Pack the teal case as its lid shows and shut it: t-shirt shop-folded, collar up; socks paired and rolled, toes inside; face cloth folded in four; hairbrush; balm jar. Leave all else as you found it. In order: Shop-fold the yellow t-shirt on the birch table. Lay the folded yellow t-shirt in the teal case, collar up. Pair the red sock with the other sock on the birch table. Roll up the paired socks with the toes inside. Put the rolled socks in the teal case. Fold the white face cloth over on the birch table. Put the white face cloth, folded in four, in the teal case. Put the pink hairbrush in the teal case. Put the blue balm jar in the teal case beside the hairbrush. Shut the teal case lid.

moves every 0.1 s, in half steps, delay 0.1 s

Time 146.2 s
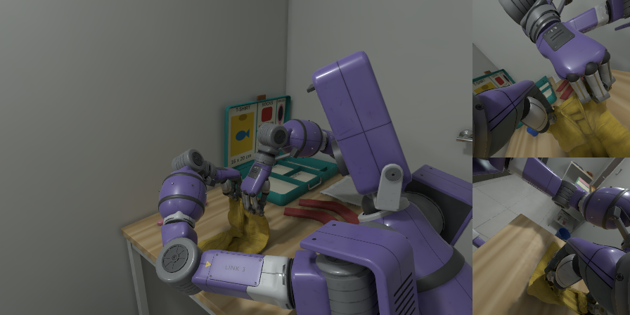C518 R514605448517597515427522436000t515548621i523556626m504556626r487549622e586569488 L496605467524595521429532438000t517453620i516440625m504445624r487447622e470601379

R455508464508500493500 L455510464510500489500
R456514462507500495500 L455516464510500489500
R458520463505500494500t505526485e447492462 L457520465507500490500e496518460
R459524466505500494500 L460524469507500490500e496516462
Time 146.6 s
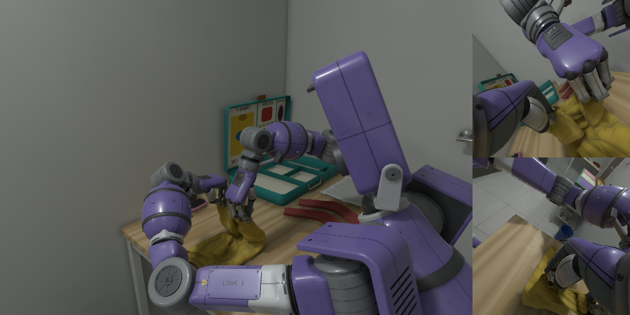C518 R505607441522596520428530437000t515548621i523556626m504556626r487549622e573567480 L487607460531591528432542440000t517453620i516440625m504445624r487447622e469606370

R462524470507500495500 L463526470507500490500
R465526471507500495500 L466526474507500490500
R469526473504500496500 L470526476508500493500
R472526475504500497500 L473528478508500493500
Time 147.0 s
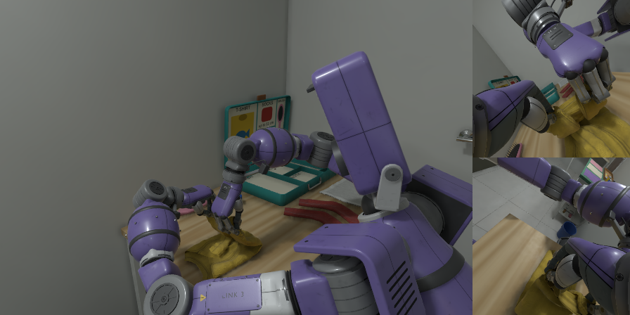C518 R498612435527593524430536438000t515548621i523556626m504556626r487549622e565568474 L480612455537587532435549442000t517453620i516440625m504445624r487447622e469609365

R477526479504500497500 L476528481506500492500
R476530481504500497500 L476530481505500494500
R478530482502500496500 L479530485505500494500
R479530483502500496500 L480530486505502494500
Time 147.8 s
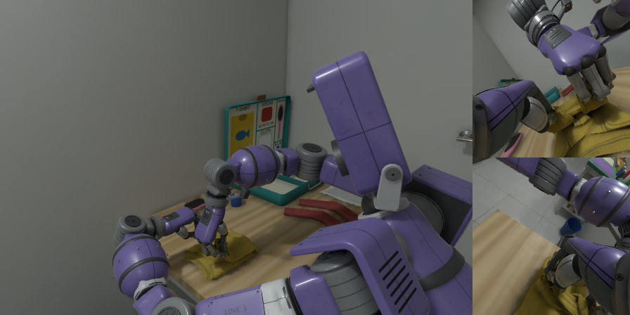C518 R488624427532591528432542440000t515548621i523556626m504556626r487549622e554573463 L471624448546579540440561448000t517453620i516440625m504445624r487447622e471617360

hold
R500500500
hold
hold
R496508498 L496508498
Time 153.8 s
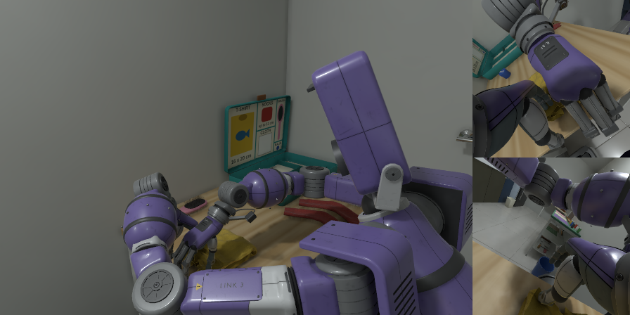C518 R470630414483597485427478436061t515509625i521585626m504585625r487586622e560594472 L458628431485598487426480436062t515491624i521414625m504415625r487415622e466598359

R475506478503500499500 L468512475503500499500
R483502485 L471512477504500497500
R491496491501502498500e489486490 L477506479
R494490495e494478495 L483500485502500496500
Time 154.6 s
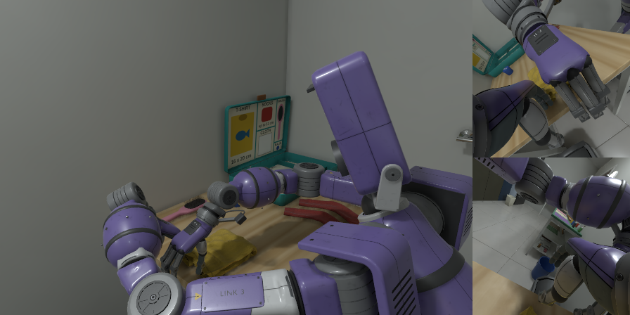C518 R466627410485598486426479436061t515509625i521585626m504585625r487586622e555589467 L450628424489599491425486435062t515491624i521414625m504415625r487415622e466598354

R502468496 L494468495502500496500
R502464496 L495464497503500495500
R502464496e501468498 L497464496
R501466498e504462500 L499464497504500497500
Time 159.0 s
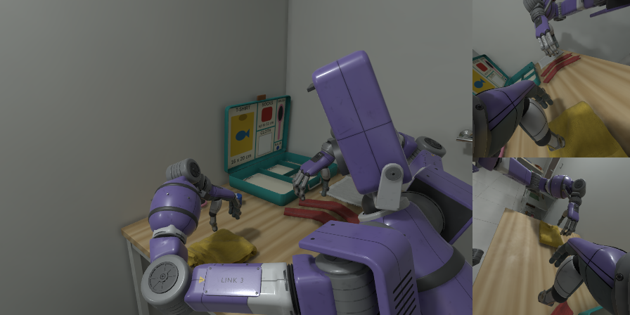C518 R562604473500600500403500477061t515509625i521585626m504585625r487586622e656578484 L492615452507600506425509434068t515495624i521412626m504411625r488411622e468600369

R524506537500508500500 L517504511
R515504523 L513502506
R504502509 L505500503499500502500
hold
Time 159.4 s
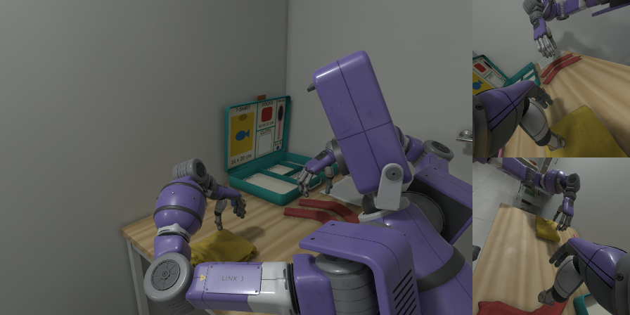C518 R566605478500600500402500480061t515509625i521585626m504585625r487586622e659580482 L494615453507600506425509434069t515495624i521411626m504411625r488411622e468600371

hold
L505508503496500503500t500499500i500502500m500501500r500502500
L511514505495500506500t500494500i500503500m500502500r500504500
L513518504493500510500t500498500i500502500r500502500
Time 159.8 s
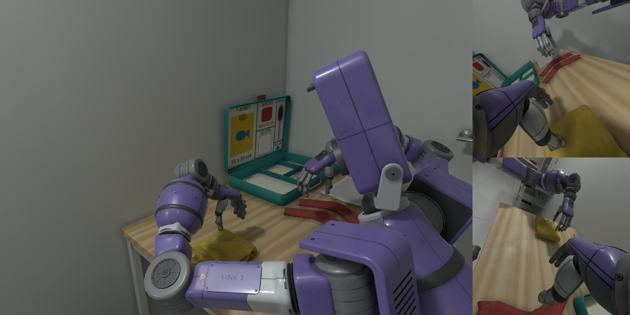C518 R566605478500600500402500480061t515509625i521585626m504585625r487586622e659580482 L495616454504600504425505434066t515493624i521413625m504412625r488413622e468600372

L513518504490500511500t500496500i500502500m500502500r500505500e501490512
L515520505490500511500t501484499i499509500m500506500
L516524508490500511500t500496500i500504500m500505500r500504500
L515526505489500513500t500499500i500504500m500505500r500504500
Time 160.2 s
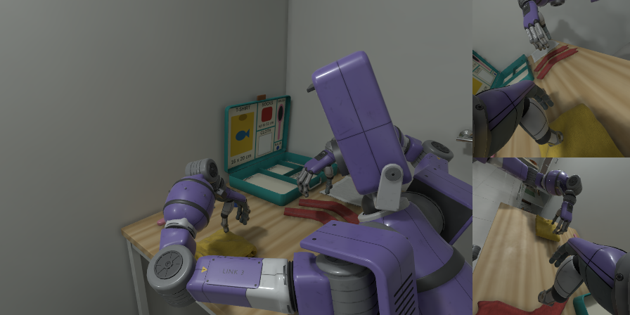C518 R566605478500600500402500480061t515509625i521585626m504585625r487586622e659580482 L498620454497600497425496434050t515483624i521419626m504417625r488417622e469599374

L515528505489500513500t500496500i500504500m500502500r500505500
L513528506489500513500t501484498i500509499m500504499
L511530505489500513500t500501500i500501500m500501500
L508528506490500511500t500506500i500499500m500503500
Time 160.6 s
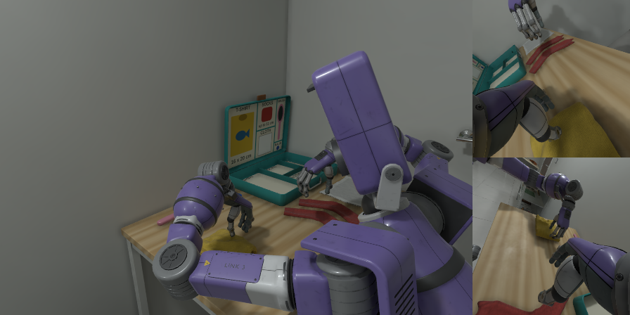C518 R566605478500600500402500480061t515509625i521585626m504585625r487586622e659580482 L501627455486598488426482435038t516476624i521425625m504421625r488422622e471599380

L505526503494500508500
L504526502496500504500
L502524501496500503500
L500522500
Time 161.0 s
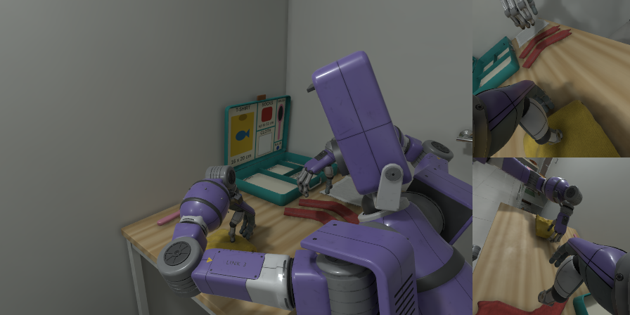C518 R566605478500600500402500480061t515509625i521585626m504585625r487586622e659580482 L501632456482597484427476436046t515484624i521423625m504423625r488422622e471600382

L500520500
L500512500
hold
hold
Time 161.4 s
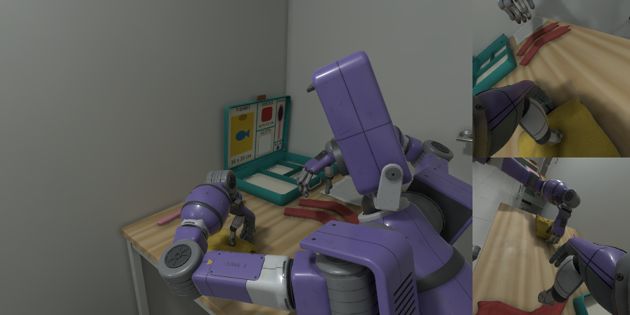C518 R566605478500600500402500480061t515509625i521585626m504585625r487586622e659580482 L501635456482597484427476436046t515484624i521423625m504423625r488422622e472601382

hold
L498502499504500497500
L496502498505500494500
L496504498506500492500
L496504498509500491500
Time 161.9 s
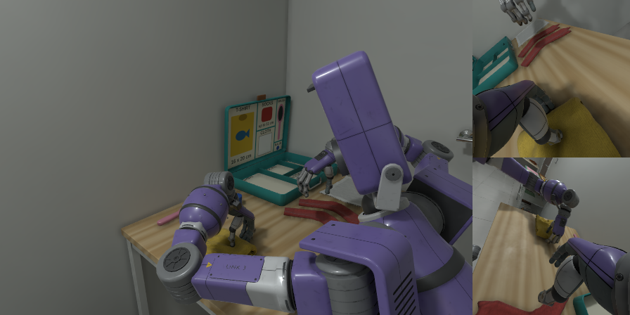C518 R566605478500600500402500480061t515509625i521585626m504585625r487586622e659580482 L501636456485598486427480435046t515484624i521423625m504423625r488422622e471602381

L497504496509500491500
L497504496505500494500
L500504500504500497500
L500502500501500498500
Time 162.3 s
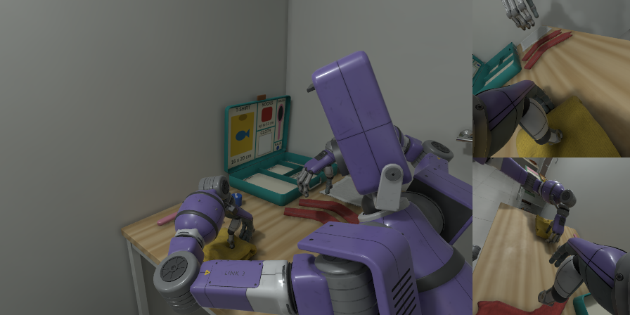C518 R566605478500600500402500480061t515509625i521585626m504585625r487586622e659580482 L501636455490599492426488434045t515484624i521424625m504423625r488422622e471605377

Lt499500501
Li500498500
hold
Lt500499500
Li501499501
hold
L500502500
hold
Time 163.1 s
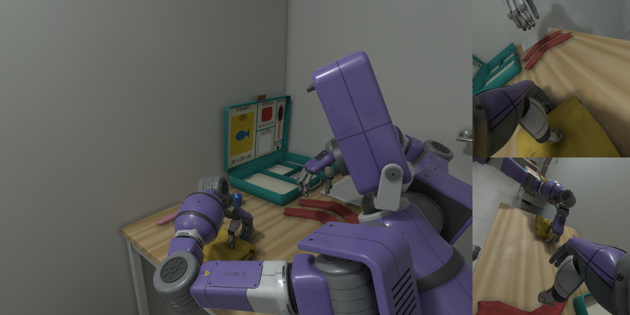C518 R566605478500600500402500480061t515509625i521585626m504585625r487586622e659580482 L501636455491599492426488434045t515483625i521423626m504423625r488422622e471605377

Lt500501500i500498500
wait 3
Lt501500500i500498500
hold
hold
L498502499t500498500i500501500r500504500
L497502496501500498500t500492499i500504500m500502500r500506500
L496502496t501481496i500511498m500505499
L496502496499500502500t502478495i499513498m500507499r500504500
Lt503473491i499517496m500510498r500504500
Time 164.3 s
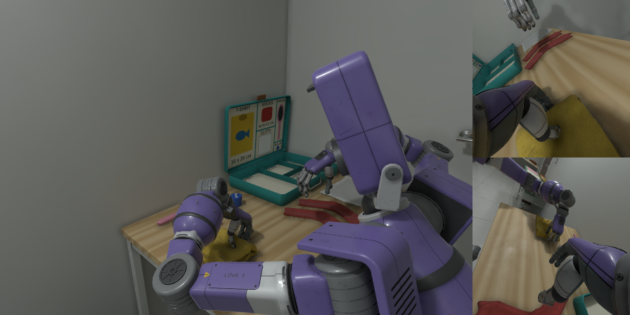C518 R566605478500600500402500480061t515509625i521585626m504585625r487586622e659580482 L500636455491599492426488434022t516468622i521433624m504428624r488428622e470605376

L498500499498500504500t502479492i500514496m500510498r500505500
L496500498t501487496m500508499r500506500
L496500496496500503500t501493498i500508498r500506500
L496500496496500503500t500495499r500505500
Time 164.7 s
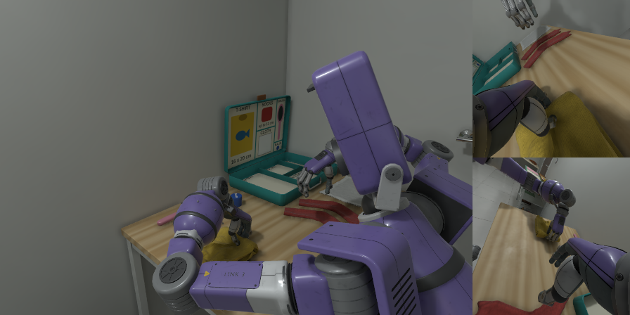C518 R566605478500600500402500480061t515509625i521585626m504585625r487586622e659580482 L499636454489599491426486435003t517456619i521439623m504437623r488434622e470605376

L496502498496500503500i499508498m500503500r500504500
L496502498496500504500t500495499r500504500e498488504
L497502496495500506500t501492497i500510497m500504499
L496502496495500506500t501487495i500513497m500505499r500503500
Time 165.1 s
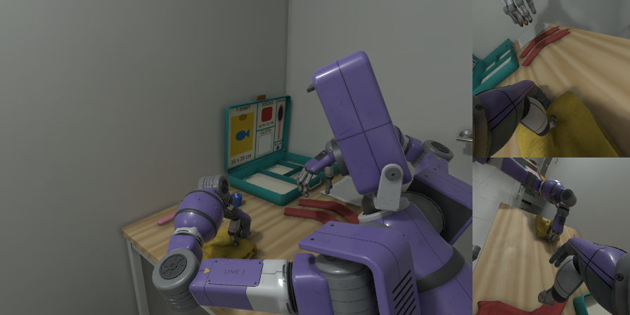C518 R566605478500600500402500480061t515509625i521585626m504585625r487586622e659580482 L499636453486598488426482435003t516456620i520439624m504439624r488439622e470603377

L497502496495500506500t502483492i500515495m501506498
L496502498495500506500t503479489i499518493m501507497
L496502498495500506500t503477488i499519492m501508497r500502500
L497502496m500508497
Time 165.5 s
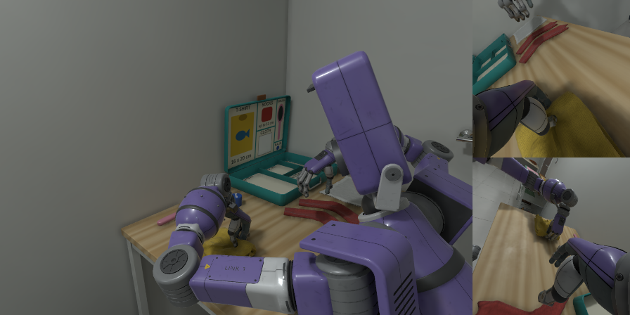C518 R566605478500600500402500480061t515509625i521585626m504585625r487586622e659580482 L498636453482597484427476436001t517456620i522440624m504440624r488441622e470601378

L497500496i498520492m500508497
Lt502477488m500508497r500502500
L498502499t502476488i497521492m500508497
hold
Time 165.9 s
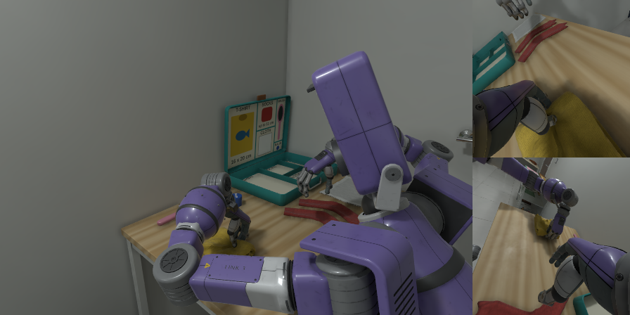C518 R566605478500600500402500480061t515509625i521585626m504585625r487586622e659580482 L497636452481597483428474436000t516455620i520440625m504442624r488444622e470601378

Lt503476487i500522491m501509497r500502499
R500500500 Lt504475487i501523491
Lt503475486m501509496r500502500
Lt504475486m500509496r500502500
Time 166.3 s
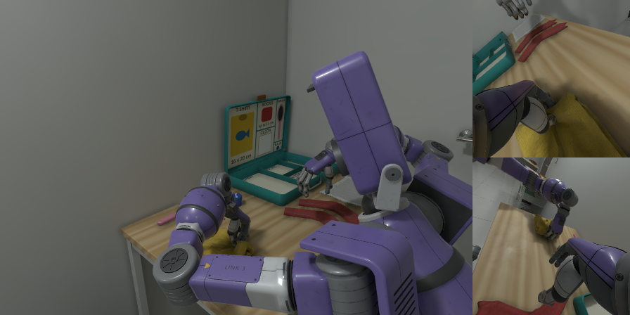C518 R566605478500600500402500480061t515509625i521585626m504585625r487586622e659580482 L497636452481597483428474436000t516454621i527443625m504443624r488446622e470601378

Lm500510496r500503500
hold
Lt504474486
hold
hold
Li492520491
Lm501510495
Lr500502500
Lt503474485
hold
Lr500501499
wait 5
L498492499501502498500
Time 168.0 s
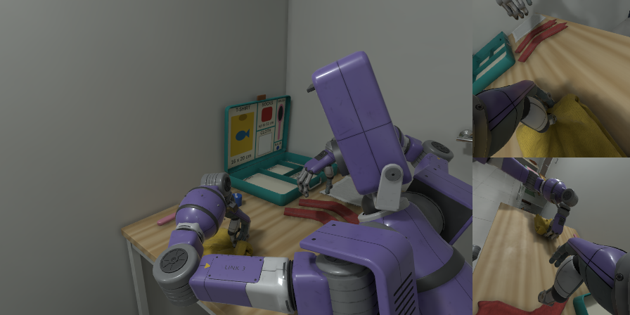C518 R566605478500600500402500480061t515509625i521585626m504585625r487586622e659580482 L497636452481597483428474436000t517454621i529444625m505444625r487448622e470601378

L499482497504502497500
L499476497505500494500
L498474499505500494500
L496474498505500494500
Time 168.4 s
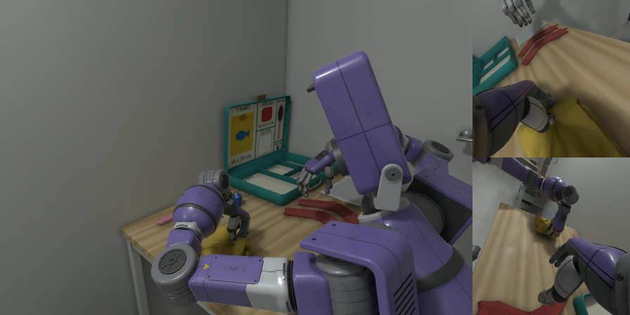C518 R566605478500600500402500480061t515509625i521585626m504585625r487586622e659580482 L497632452484598486426479436000t517454621i529444625m505444625r487448622e470600377

L497470496506500492500
L496468496506500492500
L496466496506500492500
L494468495506500492500
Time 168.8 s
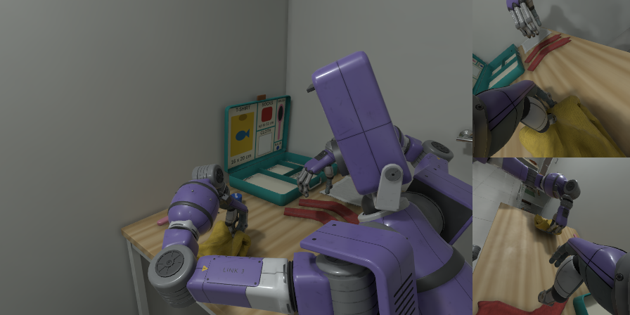C518 R566605478500600500402500480061t515509625i521585626m504585625r487586622e659580482 L496626451489599490425485435000t517454621i529444625m505444625r487448622e469599375

L494470495506500492500
L492472494505500494500
L492474494505500494500
L494478495505500494500
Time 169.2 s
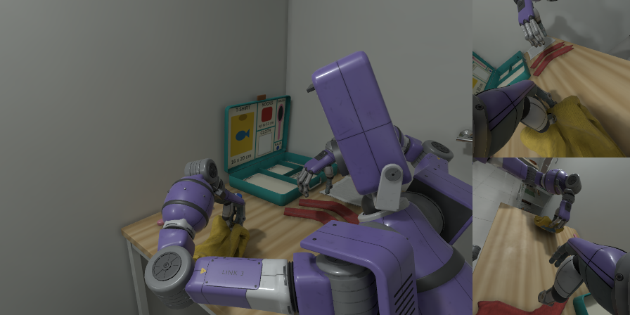C518 R566605478500600500402500480061t515509625i521585626m504585625r487586622e659580482 L495620450494600495425492434000t517454621i529444625m505444625r488448622e468598373

L494480495504500496500
hold
hold
L500500500
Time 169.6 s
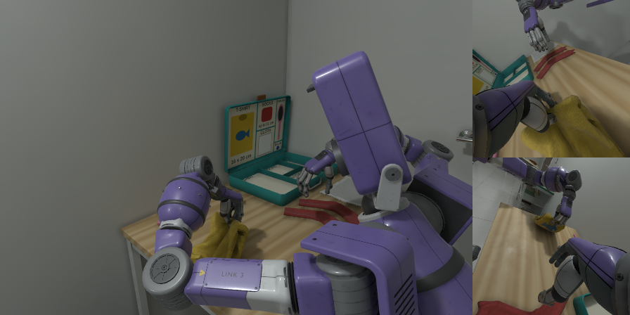C518 R566605478500600500402500480061t515509625i521585626m504585625r487586622e659580482 L494616450497600498425496434000t517453621i529444625m505444625r488448622e468597371

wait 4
L498492499501500498500
L496482496504500497500
L492478494504500496500
L491478491e496488489
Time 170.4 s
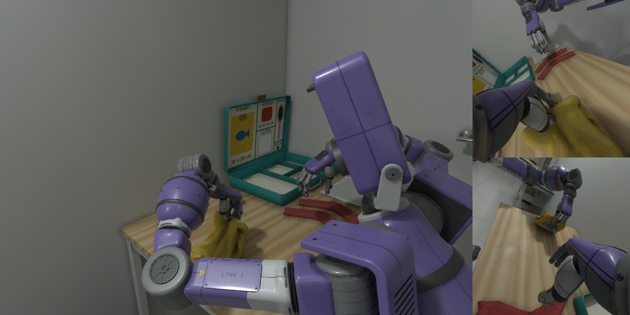C518 R566605478500600500402500480061t515509625i521585626m504585625r487586622e659580482 L493613449499600499425499434000t516453621i529444625m505444625r488448622e467597370

L491478491503500495500
L491476491504500496500
L489474490504500496500
L487472489504500496500
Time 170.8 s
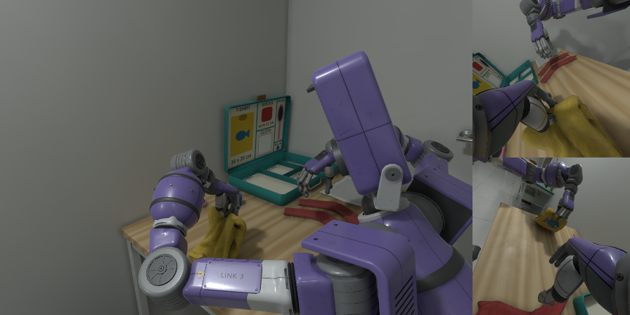C518 R566605478500600500402500480061t515509625i521585626m504585625r487586622e659580482 L491608447502600502425503434000t516453621i529444625m505444625r488448622e467595368

L487472489505500494500
L486472488505500494500
L486472488504500496500
L486472488504500496500
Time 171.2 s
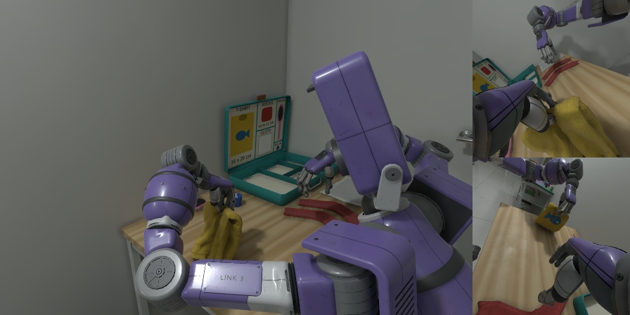C518 R566605478500600500402500480061t515509625i521585626m504585625r487586622e659580482 L488602445506600506425509434000t516453621i529444625m505444625r488448622e466594366

L487474487505500494500
L487478487504500493500
L487480489503500495500
L487480489504500497500
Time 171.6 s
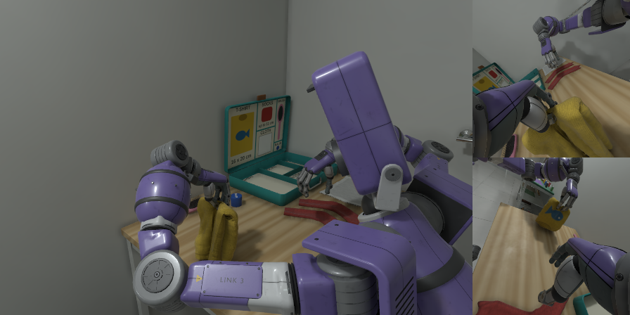C518 R566605478500600500402500480061t515509625i521585626m504585625r487586622e659580482 L486597442511599509426514435000t516453621i529444625m505444625r488449622e466593364

L489482490504500497500
L491484491503500495500
L494492495
hold
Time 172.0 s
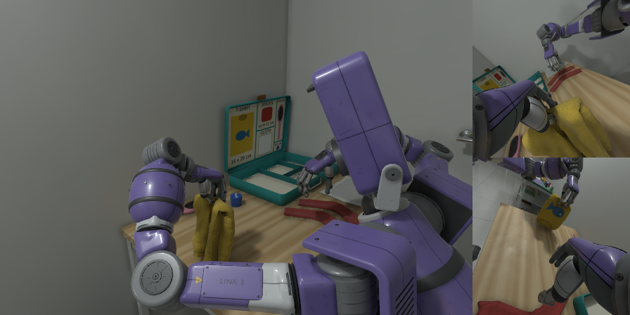C518 R566605478500600500402500480061t515509625i521585626m504585625r487586622e659580482 L484594440513598511426517435000t516453621i529444625m505444625r488449622e466592362

hold
L500500500
hold
hold
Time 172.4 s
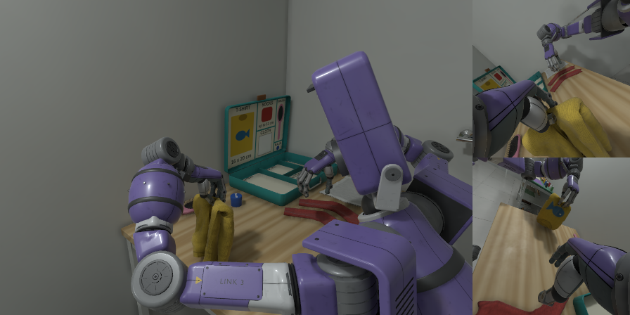C518 R566605478500600500402500480061t515509625i521585626m504585625r487586622e659580482 L484594440513598511426517435000t516453621i529444625m505444625r488449622e466592362

hold
hold
hold
hold
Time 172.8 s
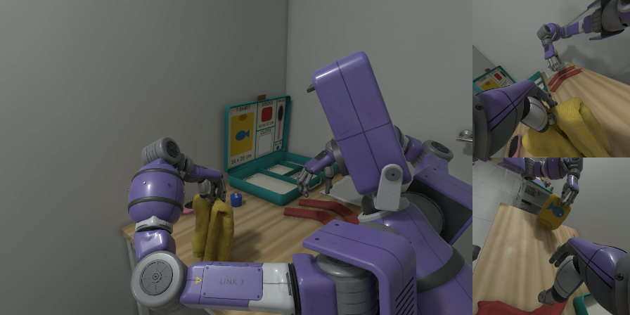C518 R566605478500600500402500480061t515509625i521585626m504585625r487586622e659580482 L484594440513598511426517435000t516453621i529444625m505444625r488449622e466592362

hold
hold
hold
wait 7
L499482502503496499500
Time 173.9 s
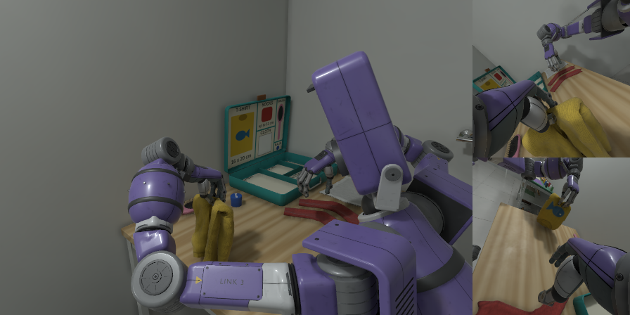C518 R566605478500600500402500480061t515509625i521585626m504585625r487586622e659580482 L484594440513598511426517435000t516453621i529444625m505444625r488449622e466592362

L499466502506492496500e499486493
L499458502507490495500e499484493
L498462504505490494500e499484497
L499466506505488494500
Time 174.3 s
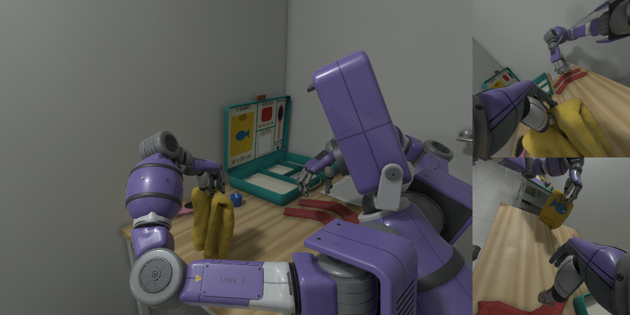C518 R566605478500600500402500480061t515509625i521585626m504585625r487586622e659580482 L484586441516597516431523431000t516453621i529444625m505444625r488449622e466589362

L499470506505488494500
L500476504507488495500
L501480507506486496500
L501484507505484498500
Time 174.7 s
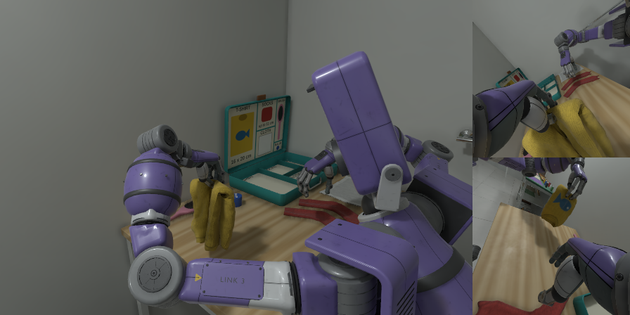C518 R566605478500600500402500480061t515509625i521585626m504585625r487586622e659580482 L484581443518596522438528426000t516453621i529444625m505444625r488449622e465588361

L502486510505484498500
L501486512505482498500
L503486513504482497500
L504486515504480497500
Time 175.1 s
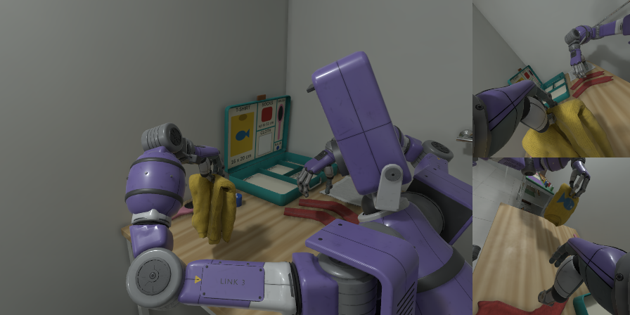C518 R566605478500600500402500480061t515509625i521585626m504585625r487586622e659580482 L484578445516595527449531420000t516453621i529444625m505443625r488449622e465587359

L504488518505480498500
L504488518505480498500
L504488520505480498500
L503488521505478498500
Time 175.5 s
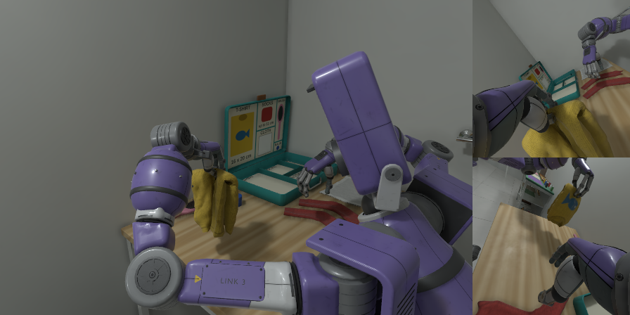C518 R566605478500600500402500480061t515509625i521585626m504585625r487586622e659580482 L485575450512594533463535414000t516453621i529444625m505443625r488449622e465586358

L504490522505478498500
L506492523505478498500
L506492523507476499500
L505492525507476499500
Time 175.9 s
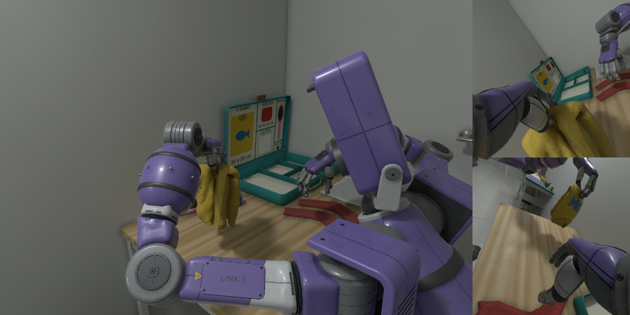C518 R566605478500600500402500480061t515509625i521585626m504585625r487586622e659580482 L486573454508592538477538411000t516453621i529444625m505443625r488449622e465585359

L505494525505478498500e501484503
L507494526506478496500e501486503
L506496523505476498500e501492507
L506498523504476500500e502494519
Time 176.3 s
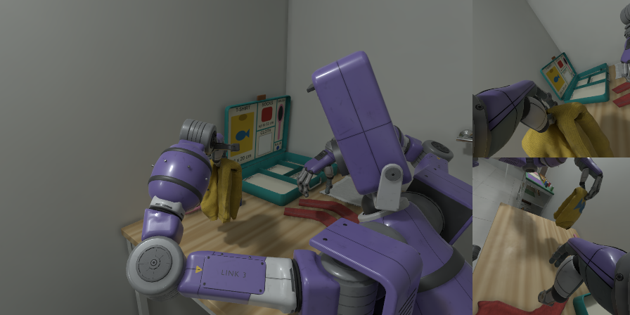C518 R566605478500600500402500480061t515509625i521585626m504585625r487586622e659580482 L487571461502590543496543410000t515453620i529445625m505443625r488449622e466582360

L506498523504476500500e502494519
L506498523504476500500e504486520
L506496523504476502500e504488524
L504498522504476502500e505490530
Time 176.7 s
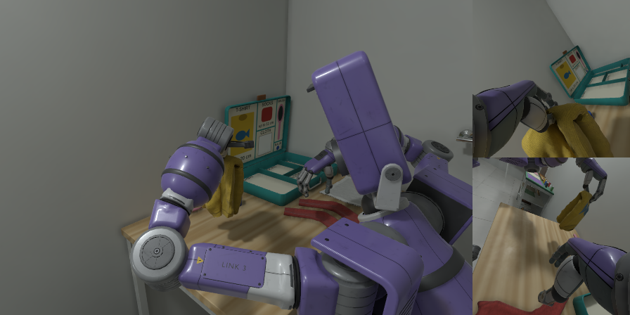C518 R566605478500600500402500480061t515509625i521585626m504585625r487586622e659580482 L488571466494589545512546412000t515452620i529445625m505443625r488449622e466580365

L505498525504476502500e505490530
L506496523504478502500
L505500521502478501500
L504498522502478501500
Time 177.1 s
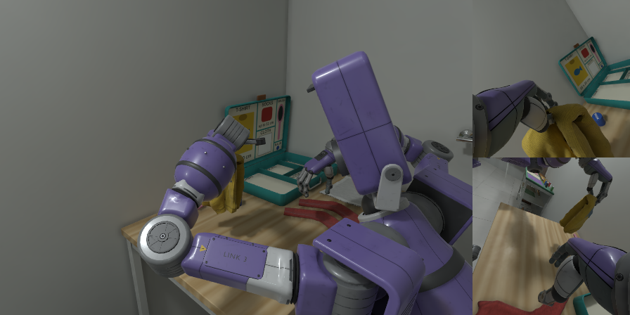C518 R566605478500600500402500480061t515509625i521585626m504585625r487586622e659580482 L489570470486588546524548416000t515452620i529445625m505443625r488449622e467578370

L504500522502480501500
L505500521504480502500
L505500521504482502500
L505498521502482501500
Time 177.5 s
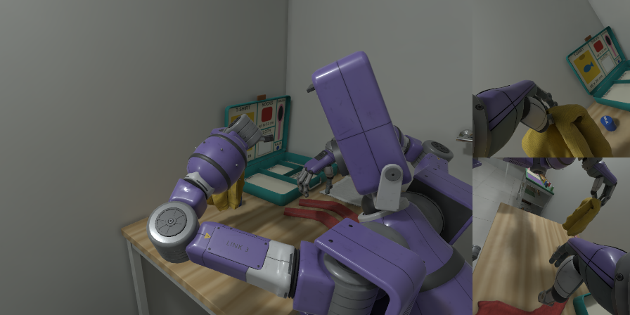C518 R566605478500600500402500480061t515509625i521585626m504585625r487586622e659580482 L489570475479587545537550421000t515452620i529445625m505443625r488449622e470576377

L505498521501482503500
L506500519501482503500
L504500518502482501500
L504500518502484501500
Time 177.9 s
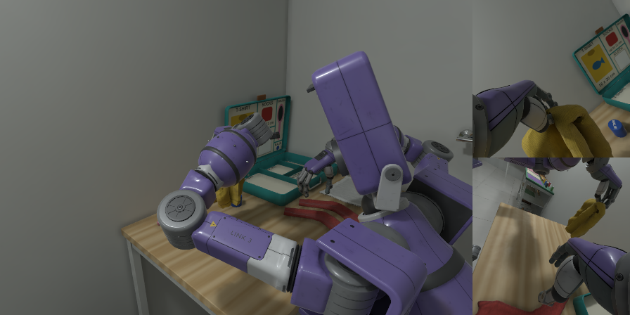C518 R566605478500600500402500480061t515509625i521585626m504585625r487586622e659580482 L490570479471586542548551428000t515452620i529445625m505442625r488449622e474573386

L504500518502484501500i491518492
L504500518502486501500
L503500517502486501500t505475486e517486524
L504500515502484501500i491519491m500512495
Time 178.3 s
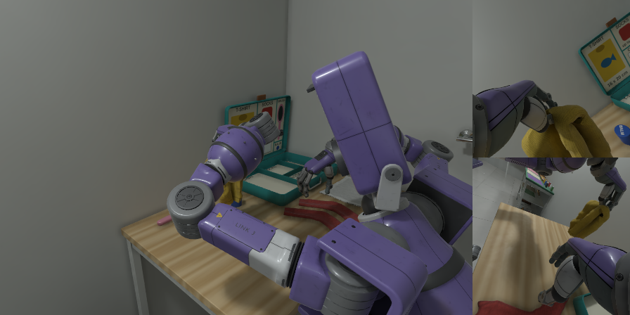C518 R566605478500600500402500480061t515509625i521585626m504585625r487586622e659580482 L491570483467585540554552434000t514452620i528445625m504442625r488449622e477571391

L504498515504486502500r500501500
L504500511502492501500
Lt506474485m501513494
Lr500501500
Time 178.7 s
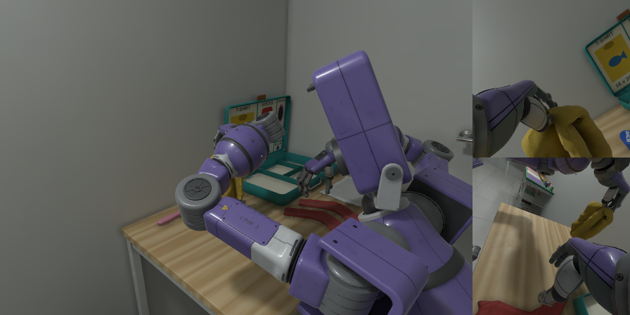C518 R566605478500600500402500480061t515509625i521585626m504585625r487586622e659580482 L491570485463585538559553439000t514452621i528445625m503443626r487449622e480569396

hold
hold
Li491520491
hold
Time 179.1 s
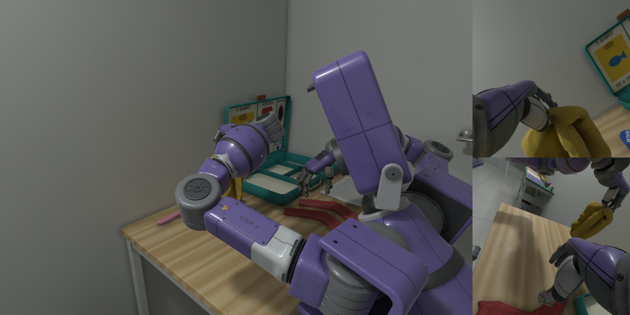C518 R566605478500600500402500480061t515509625i521585626m504585625r487586622e659580482 L491570485463585538559553439000t514452621i528445625m503443626r487450622e480569396

Lt506474485
Li493521490r500501500
hold
hold
